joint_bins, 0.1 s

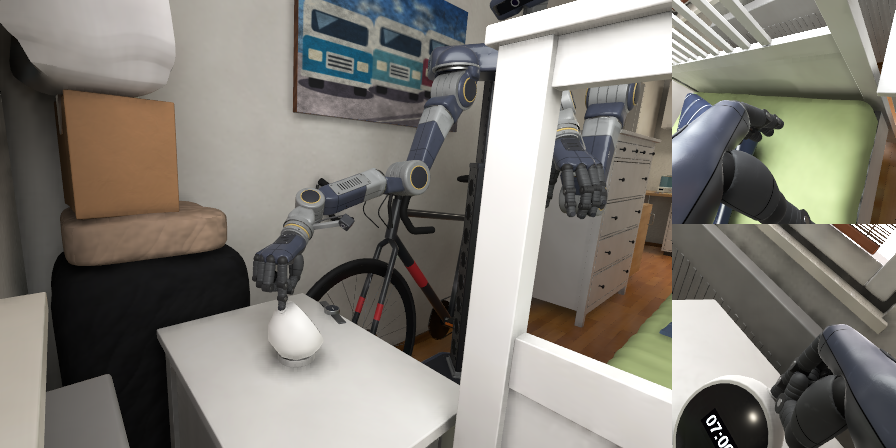R joints 44 40 10 34 50 -39 -68, 575 -575 775, 35 0 -94, 91 -26 34, 0, tips 21 44 81, 17 47 124, 6 44 75, -10 40 67, -22 39 60. L joints -42 27 -6 103 -24 -102 37, 424 -50 962, 0 0 -100, -100 0 0, 96, tips 15 12 123, 21 -106 124, 4 -106 125, -13 -107 122, -28 -104 102. Torso joints 617. Camera 1162 -414 1043, -98 -11 -19, -12 99 4

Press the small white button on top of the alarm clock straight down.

128 128 128 128 128 128 128 0 128 128 128 128 128 128 128 128 128 128 128 128 128 128 128 128 128 128 128 128 128 128 255 128 128 128 128 128 128 128 128 128 128 128 128 128 128 128 128
